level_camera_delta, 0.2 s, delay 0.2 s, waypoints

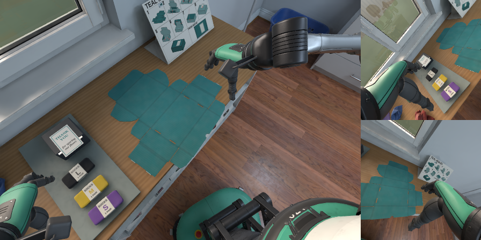R 121 401 332, 0 100 0, -47 0 88, 96, tips 15 -12 123, 21 106 124, 4 106 125, -13 107 122, -28 104 102. L -263 450 22, 0 100 0, 47 0 -88, 96, tips 15 12 123, 21 -106 124, 4 -106 125, -13 -107 122, -28 -104 102. Base. Camera 1545, 3 89 46, 100 -3 0

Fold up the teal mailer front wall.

R501500501500500500500 L501499501500500500500 B530444567
